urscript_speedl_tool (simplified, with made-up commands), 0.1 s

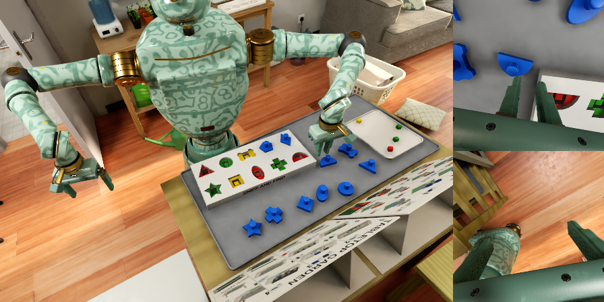R -495 668 489, 0 100 0, -98 0 -18, 110. L 274 715 638, 0 100 1, -96 0 -29, 22. Base. Camera 789, -7 73 68, 100 9 0

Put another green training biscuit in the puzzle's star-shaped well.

right: speedl(in_tool([0.000, 0.000, 0.000, 0.00, 0.00, 0.00]), a=5)
right: rq_move(0)
left: speedl(in_tool([0.008, -0.244, 0.000, 0.03, -0.02, 0.08]), a=5)
left: rq_move(203)
set_base([0.000, 0.000, 0.00])
